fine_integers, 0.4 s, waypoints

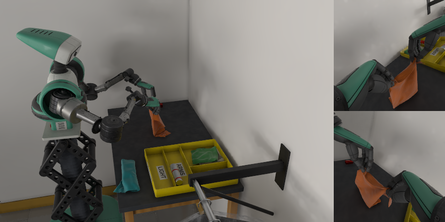R 480 7 207, 11 34 -93, 91 34 24, 0, tips 16 50 122, 22 59 126, 5 44 124, -13 47 122, -28 49 109. L 487 133 210, 13 -32 -94, -92 32 -23, 0, tips 15 -41 125, 21 -54 126, 3 -49 126, -13 -47 121, -28 -49 109. Base. Camera 246 -1619 1069, 17 87 -47, 98 -20 -3
48016,705,20731,-16702,-24848,-5422,0,1568,5012,12222,2187,5926,12647,469,4380,12408,-1262,4729,12197,-2801,4900,10929,48703,13273,20955,17060,-24924,5234,0,1539,-4131,12484,2139,-5441,12569,336,-4936,12644,-1284,-4665,12124,-2777,-4930,10884,0,0,0

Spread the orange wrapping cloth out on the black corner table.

44339,713,17611,-16604,-24678,-4642,0,1566,5501,12031,2095,4900,12363,482,4311,12374,-1261,4779,12195,-2790,4926,10928,45072,13246,17828,16932,-24733,4445,21,1748,-6372,11554,2019,-4255,12083,448,-4160,12258,-1281,-4649,12116,-2768,-4927,10885,-3,10,1
